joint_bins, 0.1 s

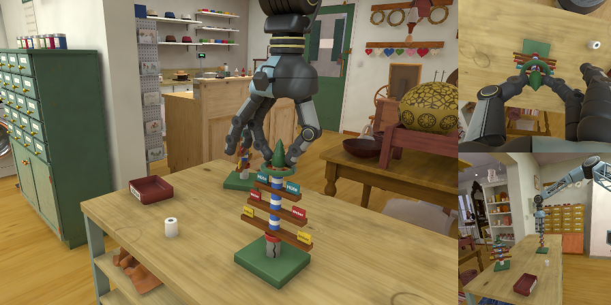R joints 92 51 57 93 -47 63 -96, 464 -588 252, 0 0 -100, 26 96 0, 26, tips 0 -24 176, 30 95 176, 0 25 178, -30 95 176. Torso joints 634. Camera -91 -700 431, 89 34 -31, 37 -93 1

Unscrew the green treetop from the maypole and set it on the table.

125 125 123 128 133 125 159 57 128 127 128 128 134 124 128 129 128 128 135 124 127
